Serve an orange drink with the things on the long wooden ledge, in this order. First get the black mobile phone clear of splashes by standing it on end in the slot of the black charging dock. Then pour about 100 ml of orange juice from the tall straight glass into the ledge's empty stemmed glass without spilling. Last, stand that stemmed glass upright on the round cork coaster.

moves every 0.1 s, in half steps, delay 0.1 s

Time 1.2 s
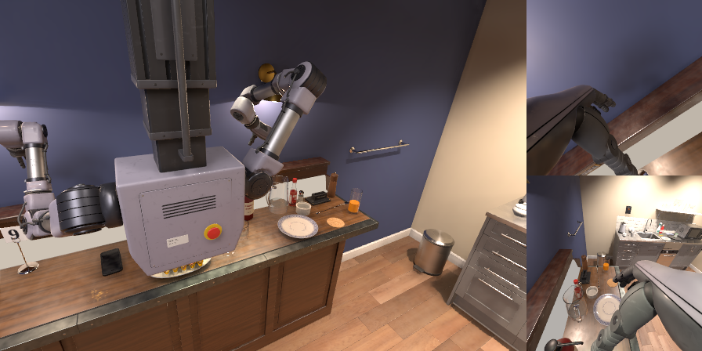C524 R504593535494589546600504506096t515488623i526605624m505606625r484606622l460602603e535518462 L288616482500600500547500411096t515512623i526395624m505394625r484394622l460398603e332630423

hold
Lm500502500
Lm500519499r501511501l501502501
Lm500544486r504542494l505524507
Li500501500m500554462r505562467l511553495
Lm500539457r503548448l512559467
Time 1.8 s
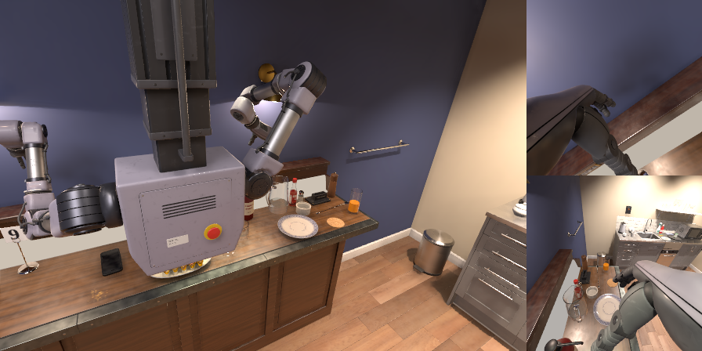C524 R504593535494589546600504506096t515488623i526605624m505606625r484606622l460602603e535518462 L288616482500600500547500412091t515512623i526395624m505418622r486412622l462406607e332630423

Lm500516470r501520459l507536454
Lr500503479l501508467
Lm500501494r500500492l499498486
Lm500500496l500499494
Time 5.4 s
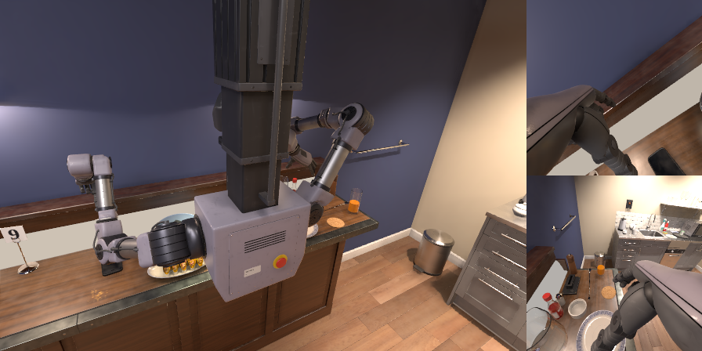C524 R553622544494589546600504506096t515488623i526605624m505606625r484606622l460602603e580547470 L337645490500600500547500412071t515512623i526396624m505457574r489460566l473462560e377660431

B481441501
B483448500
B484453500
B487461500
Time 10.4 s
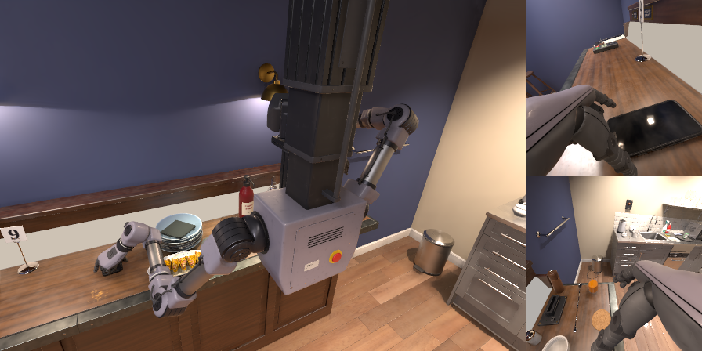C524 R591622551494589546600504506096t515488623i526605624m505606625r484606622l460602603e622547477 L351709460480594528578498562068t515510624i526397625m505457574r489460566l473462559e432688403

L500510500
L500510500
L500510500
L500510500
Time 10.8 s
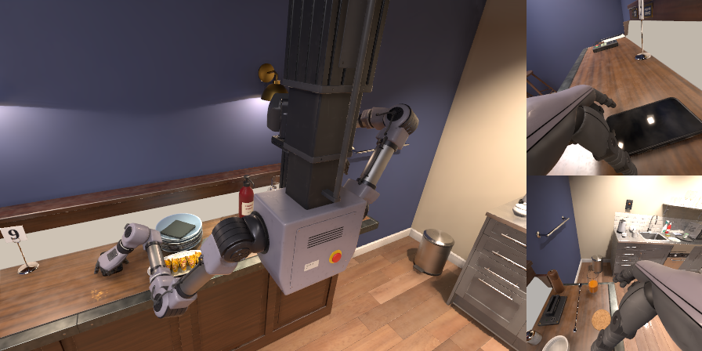C524 R591622551494589546600504506096t515488623i526605624m505606625r484606622l460602603e622547477 L351711460480594528578498562068t515510624i526397625m505457574r489460566l473462559e433689403

L501510498
L501510498
L500510500499500502500
L499510502
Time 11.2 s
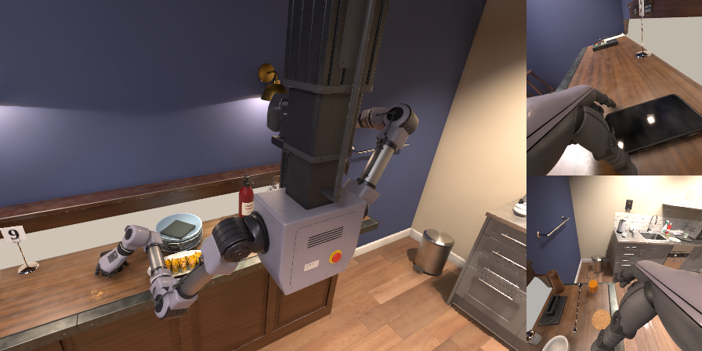C524 R591622551494589546600504506096t515488623i526605624m505606625r484606622l460602603e622547477 L351713460480594528578498562068t515510624i526397625m505457574r489460566l473462559e433689403

L500508500
L500500500
hold
hold
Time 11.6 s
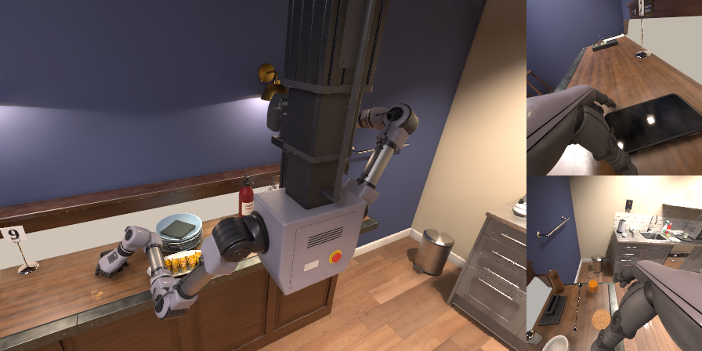C524 R591622551494589546600504506096t515488623i526605624m505606625r484606622l460602603e622547477 L351714460480594528578498562069t515511623i526397625m505457574r489460566l473462559e434689403

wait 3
Lt500496501i500503501
Lt500493501i500506501
Lt500490501i499509500
Lt500488501i499510500
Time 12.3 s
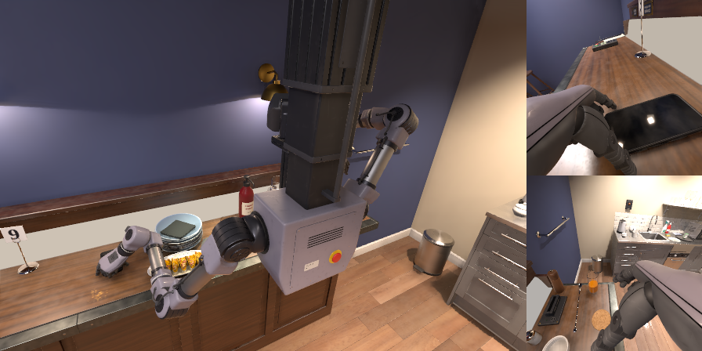C524 R591622551494589546600504506096t515488623i526605624m505606625r484606622l460602603e622547477 L351714460480594528578498562064t515508624i525401626m505457574r489460566l473462559e434689403

Li499511500
Lt500501500i500503501
Lt500493501i500506501m500500498r500500498l500500498
Lt500489501i499509500m500500497r500500497
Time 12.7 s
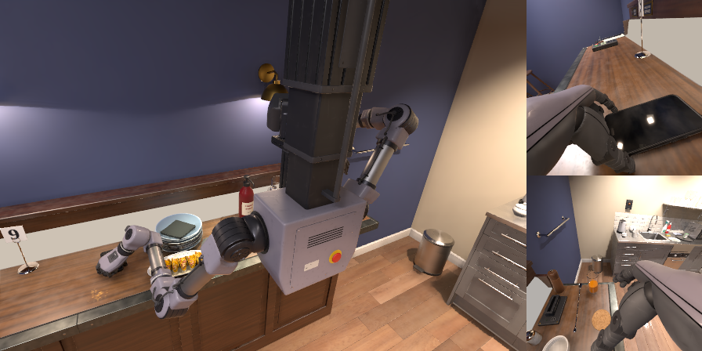C524 R591622551494589546600504506096t515488623i526605624m505606625r484606622l460602603e622547477 L351713460480594528578498562055t515504625i524410626m505457574r489460566l473462559e434689403

Lt500488501i499510500m500500497r500500497l500500497
Lt500487501i500509500m500500497r500500497
Lt500486501i500510499m500500497r500500497l500500498
L503506499t500485501i499511499m500500497r500500497l500500498
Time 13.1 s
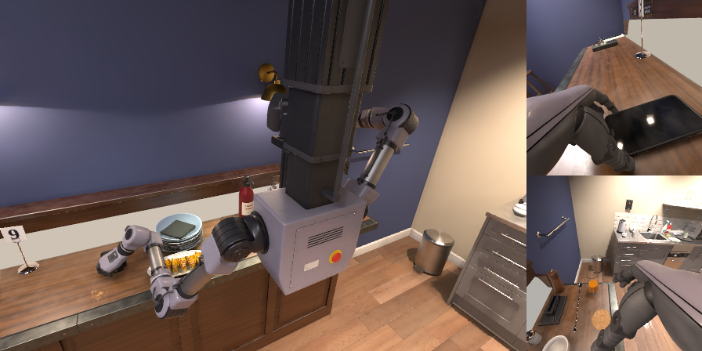C524 R591622551494589546600504506096t515488623i526605624m505606625r484606622l460602603e622547477 L351713460480594528578498562052t516502625i524414626m505457570r489460562l473462556e434689403

Lt500483501i499512499m500500497r500499497
Lt500480500i499514499m500500497l500499498
Lt500479500i499516499m500500497r500499498
Lt500478500i499517498r500499498l500499498
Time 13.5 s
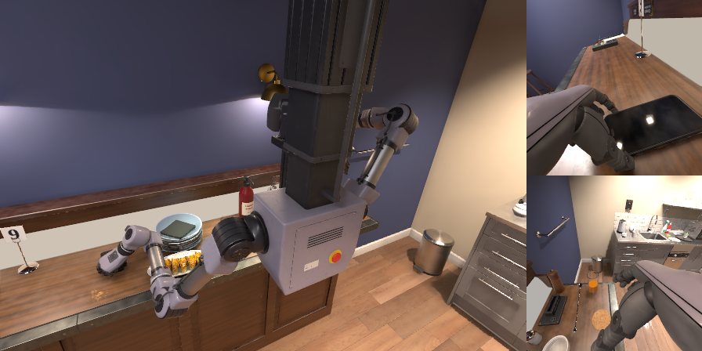C524 R591622551494589546600504506096t515488623i526605624m505606625r484606622l460602603e622547477 L351713460480594529578498562051t516501625i524414626m505456566r488459559l473462554e434689403

Lt500477500i499519498m500499498
hold
L501504498m500499498r500499499l500499499
L500498500496500498500
L499488502495500498500
L497474503493500497500
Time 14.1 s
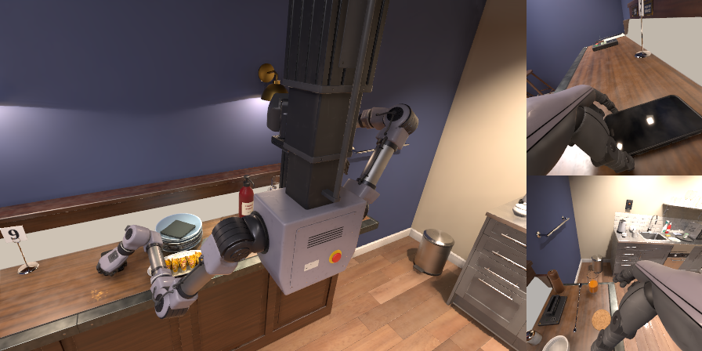C524 R591622551494589546600504506096t515488623i526605624m505606625r484606622l460602603e622547477 L351713460481594528578498562050t515501625i524415626m505455563r488457556l472460552e433689404

L495464507491500496500
L494458508489500495500
L493454512488500493500t504478500i498520498r500500499l500499499
L491452516488500493500
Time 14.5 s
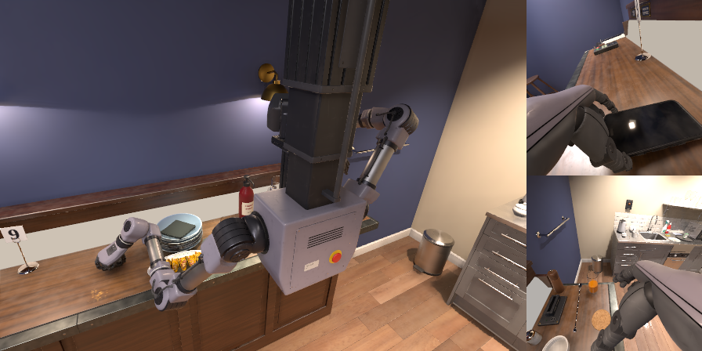C524 R591622551494589546600504506096t515488623i526605624m505606625r484606622l460602603e622547477 L350706461484596521578499562050t513500624i524414626m505455563r488457556l472460551e431687410

L487448520488500493500
L483450523488498493500
L482452527486498492500
L479456532486500492500t505478500
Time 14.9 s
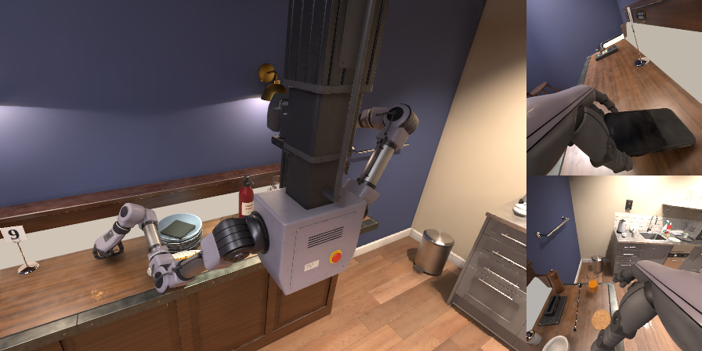C524 R591622551494589546600504506096t515488623i526605624m505606625r484606622l460602603e622547477 L348697464489598513578500563050t513500624i524414626m505455563r488457555l472459551e427680422

L478458534488500493500
L479460532488500493500
L480458531485500494500
L483452528485500494500
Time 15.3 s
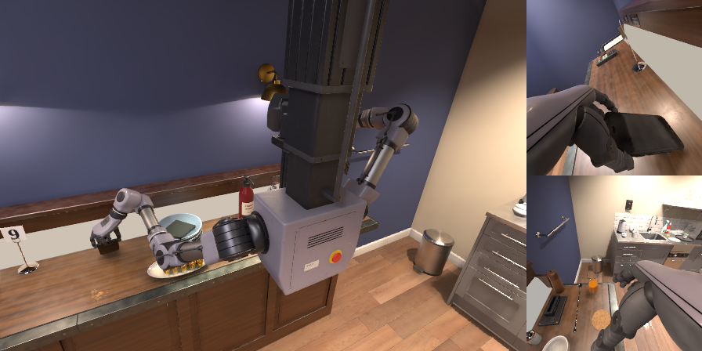C524 R591622551494589546600504506096t515488623i526605624m505606625r484606622l460602603e622547477 L344687471497600502578501563050t515500624i524414626m505455563r488457555l472459551e425667438

L486448522486500492500
L490446518486500492500
L492446514486500492500
L493450510486502492500
